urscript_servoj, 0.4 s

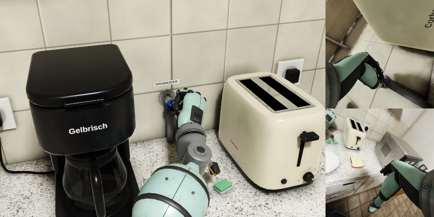R joints 134 12 -90 116 -84 88 -77, 381 56 1165, 0 0 -100, 100 0 0, 96, tips 15 -12 123, 21 106 124, 4 106 125, -13 107 122. L joints 51 45 -32 57 -55 -30 64, 760 639 1034, 54 80 -28, -64 18 -74, 3, tips 13 -25 126, 21 -41 117, 5 -44 115, -9 -31 78. Torso joints 366. Camera 74 291 1445, 76 44 -48, 49 -87 -2
servoj([2.3420, 0.2157, -1.5773, 2.0165, -1.4641, 1.5415, -1.3435]) # right
rq_move(0) # right
set_thumb([0.015, -0.012, 0.123]) # right
set_index([0.021, 0.106, 0.124]) # right
set_middle([0.004, 0.106, 0.125]) # right
set_ring([-0.013, 0.107, 0.122]) # right
servoj([0.8824, 0.7903, -0.5602, 0.9945, -0.9567, -0.5152, 1.1236]) # left
rq_move(248) # left
set_thumb([0.013, -0.025, 0.126]) # left
set_index([0.021, -0.041, 0.117]) # left
set_middle([0.005, -0.044, 0.115]) # left
set_ring([-0.009, -0.031, 0.078]) # left
set_torso([0.366])

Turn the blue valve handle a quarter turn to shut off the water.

servoj([2.3400, 0.2197, -1.5788, 2.0182, -1.4659, 1.5400, -1.3454]) # right
servoj([0.8881, 0.7872, -0.5602, 0.9975, -0.9510, -0.5183, 1.1137]) # left
rq_move(231) # left
set_thumb([0.014, -0.033, 0.124]) # left
set_index([0.021, -0.063, 0.126]) # left
set_middle([0.004, -0.063, 0.125]) # left
set_ring([-0.011, -0.046, 0.107]) # left
